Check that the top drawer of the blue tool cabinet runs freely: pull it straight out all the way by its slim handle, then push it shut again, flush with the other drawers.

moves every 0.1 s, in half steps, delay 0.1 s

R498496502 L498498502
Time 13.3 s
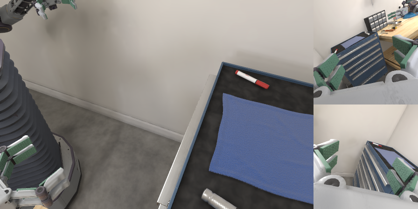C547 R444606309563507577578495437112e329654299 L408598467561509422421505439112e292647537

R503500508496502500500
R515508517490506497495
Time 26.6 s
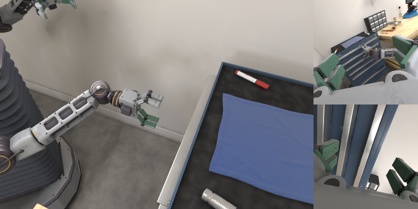C547 R502654384593511465510401496112e367669347 L407598467561509422421505439112e291647538

R483496507
hold
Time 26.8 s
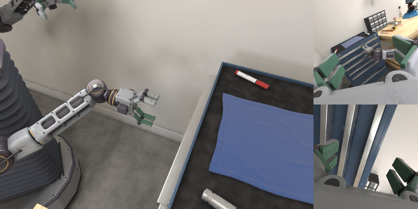C547 R500654385593510465510401496112e366669347 L407598467561509422421505439112e292647538

hold
hold
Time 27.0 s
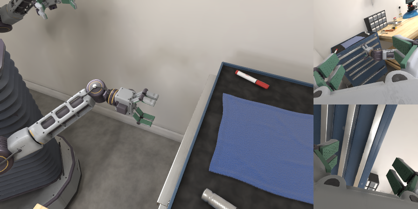C547 R500654385593510465509401496112e366669347 L408598467561509422421505439112e292647538

hold
hold
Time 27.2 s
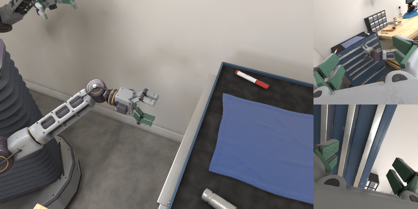C547 R500654385593510465509401496112e366669347 L407598467561509422421505439112e292647538

hold
hold
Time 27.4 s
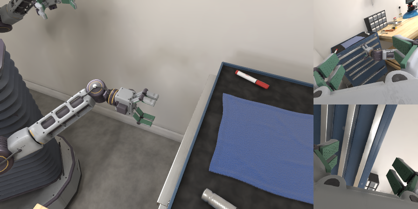C547 R500654385593510465509401496112e366669347 L407598467561509422421505439112e291647538

hold
hold
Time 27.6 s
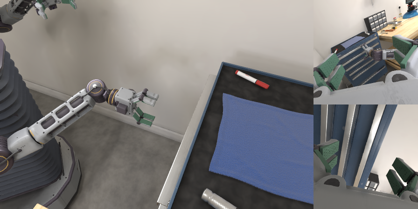C547 R500654385593510465509401496112e366669347 L407598467561509422421505439112e291647538

done
